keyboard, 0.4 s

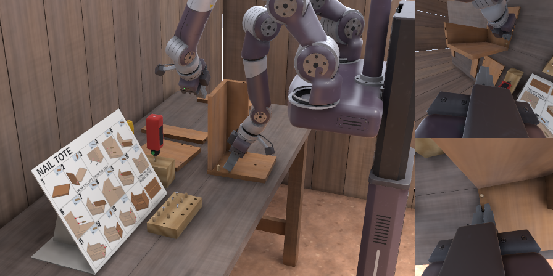R 72 862 1644, -41 90 14, 31 0 95, 6. L -19 589 1582, 22 76 61, -29 65 -70, 0. Base. Camera 1663, 0 42 91, 100 0 0

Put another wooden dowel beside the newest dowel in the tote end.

R> r3 z14
